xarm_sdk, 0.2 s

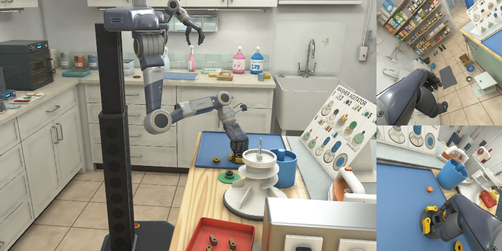R 446 -278 28, 0 0 -100, 50 -86 0, 17, tips 15 24 124, 15 69 126, 6 44 74, -10 40 66, -21 39 60. L 281 422 406, 0 0 -100, -100 0 0, 40, tips 15 -19 124, 21 -74 125, 4 -75 125, -12 -75 122, -27 -77 109. Base. Camera 211 -1601 635, 2 94 -34, 100 -2 0
right.set_servo_cartesian([445.8, -278.3, 27.9, 179.8, 0.0, 30.3])
right.set_gripper_position(153)
right.move_thumb(14.8, 24.1, 124.0)
right.move_index(14.8, 69.2, 125.6)
right.move_middle(6.2, 43.6, 73.7)
right.move_ring(-9.7, 40.1, 65.7)
right.move_little(-21.5, 39.4, 59.7)
left.set_servo_cartesian([281.1, 421.6, 405.8, -179.9, 0.1, -90.0])
left.set_gripper_position(353)
left.move_thumb(15.2, -19.5, 123.9)
left.move_index(21.0, -74.2, 125.1)
left.move_middle(4.1, -74.6, 125.2)
left.move_ring(-12.4, -74.9, 121.7)
left.move_little(-27.4, -77.3, 109.5)
base.move(0.0, 0.0, 0.0)

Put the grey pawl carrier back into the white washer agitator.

right.set_servo_cartesian([445.8, -278.1, 27.9, 179.9, 0.0, 30.4])
right.set_gripper_position(9)
right.move_thumb(15.8, 36.1, 121.0)
right.move_index(16.8, 55.2, 121.6)
right.move_middle(6.2, 43.6, 70.7)
right.move_ring(-9.7, 40.1, 62.7)
right.move_little(-20.5, 39.4, 56.7)
left.set_gripper_position(356)
left.move_thumb(15.3, -19.2, 124.0)
left.move_index(21.0, -73.4, 125.4)
left.move_middle(4.1, -75.2, 124.9)
left.move_ring(-12.4, -74.7, 121.7)
left.move_little(-27.2, -77.7, 109.4)
